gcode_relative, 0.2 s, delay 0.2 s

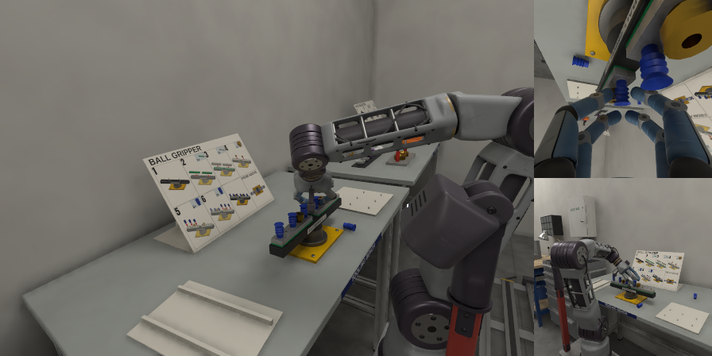R 605 -64 126, 30 -65 -70, 91 42 0, 22, tips 18 -20 146, 18 19 146, -18 10 143, -18 -10 143. Base. Camera 254 590 424, 59 -75 -30, -80 -60 -8

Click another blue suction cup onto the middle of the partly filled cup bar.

G91 G1 X7.9 Y-6.6 Z14.7 A0.5 B-1.0 C-3.0 S31.0
M100 (thumb) 0.0 0.9 -0.8
M100 (middle) 0.0 1.3 0.2
